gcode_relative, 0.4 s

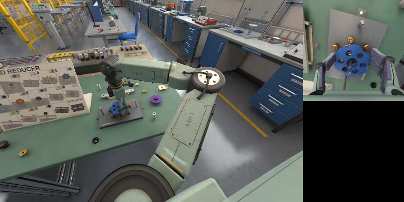R 672 -28 61, 0 0 -100, -99 -14 0, 93. Base. Camera 231 -30 522, 64 -26 -72, -38 -93 0

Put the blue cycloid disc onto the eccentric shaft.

G91 G1 X0.0 Y-0.2 Z-7.3 A-0.2 B-0.4 C0.0 S83.8
